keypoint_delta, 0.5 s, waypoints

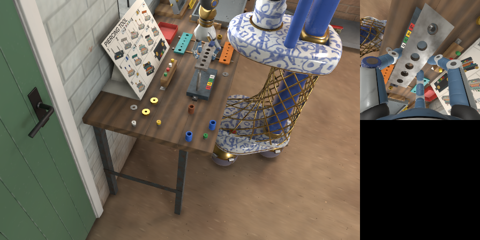R 136 813 1090, 0 100 0, -96 0 28, 51, tips 0 -49 147, 18 15 145, -25 15 145. Base. Camera 1745, 4 75 66, 100 -5 0

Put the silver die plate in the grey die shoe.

R494576501485500503514500493t500527494i499481495m501486497 B500500500
